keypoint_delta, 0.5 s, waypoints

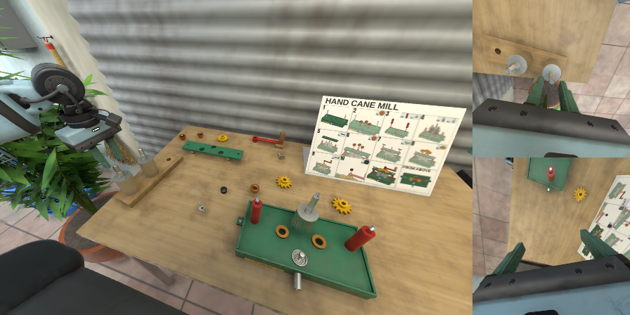R 440 167 159, 0 100 -1, -23 1 97, 110. L -363 307 342, 0 100 0, -39 0 -92, 30. Base. Head 17 41. Camera 475, 0 66 75, 100 0 0

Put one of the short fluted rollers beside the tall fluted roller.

R500500500 L499532497499501503499500503 B500500500
